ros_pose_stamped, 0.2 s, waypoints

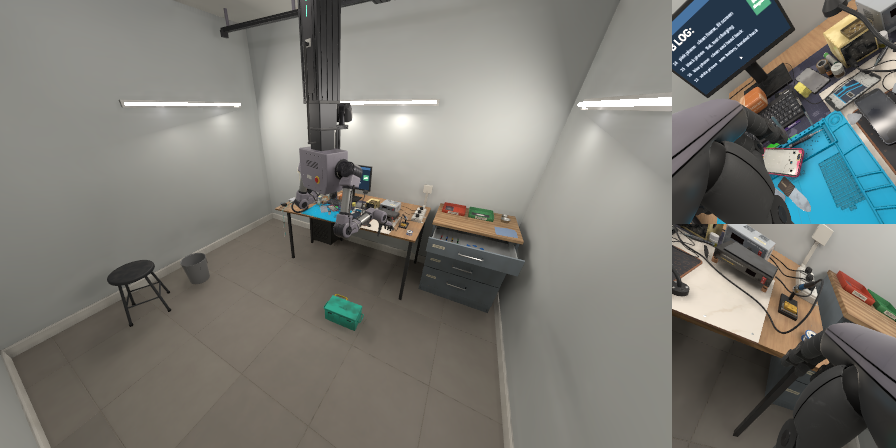R 339 -279 894, 6 10 -99, 99 10 7, 96, tips 15 -12 123, 26 105 124, 5 106 125, -16 106 122, -40 102 103. L 377 342 992, 0 0 -100, -91 -41 0, 70, tips 15 12 123, 26 -103 125, 5 -43 74, -11 -40 66, -27 -38 59. Base. Camera -891 -1137 1731, 58 66 -47, 75 -66 0
right_pose: {position: {x: 0.3394, y: -0.2790, z: 0.8938}, orientation: {x: -0.668, y: -0.742, z: -0.058, w: 0.012}}
right_gripper: {position: 0.0960}
right_thumb: {thumb_x: 0.0150, thumb_y: -0.0120, thumb_z: 0.1231}
right_index: {index_x: 0.0259, index_y: 0.1054, index_z: 0.1244}
right_middle: {middle_x: 0.0050, middle_y: 0.1063, middle_z: 0.1253}
right_ring: {ring_x: -0.0161, ring_y: 0.1062, ring_z: 0.1217}
right_little: {little_x: -0.0397, little_y: 0.1020, little_z: 0.1032}
left_pose: {position: {x: 0.3774, y: 0.3417, z: 0.9921}, orientation: {x: -0.840, y: 0.543, z: 0.002, w: 0.000}}
left_gripper: {position: 0.0702}
left_thumb: {thumb_x: 0.0147, thumb_y: 0.0118, thumb_z: 0.1231}
left_index: {index_x: 0.0257, index_y: -0.1033, index_z: 0.1252}
left_middle: {middle_x: 0.0050, middle_y: -0.0434, middle_z: 0.0744}
left_ring: {ring_x: -0.0113, ring_y: -0.0402, ring_z: 0.0657}
left_little: {little_x: -0.0270, little_y: -0.0375, little_z: 0.0590}
base: {forward: 0.0000, left: 0.0000, turn_left: 0.000}

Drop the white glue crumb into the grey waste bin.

right_pose: {position: {x: 0.3398, y: -0.2801, z: 0.8941}, orientation: {x: -0.668, y: -0.741, z: -0.059, w: 0.011}}
left_pose: {position: {x: 0.3779, y: 0.3407, z: 0.9920}, orientation: {x: -0.840, y: 0.543, z: 0.002, w: 0.000}}
left_gripper: {position: 0.0704}
left_thumb: {thumb_x: 0.0148, thumb_y: 0.0118, thumb_z: 0.1235}
left_index: {index_x: 0.0257, index_y: -0.1054, index_z: 0.1249}
left_middle: {middle_x: 0.0050, middle_y: -0.0433, middle_z: 0.0743}
left_ring: {ring_x: -0.0115, ring_y: -0.0404, ring_z: 0.0660}
left_little: {little_x: -0.0275, little_y: -0.0380, little_z: 0.0587}
base: {forward: -0.0208, left: 0.0436, turn_left: 0.024}
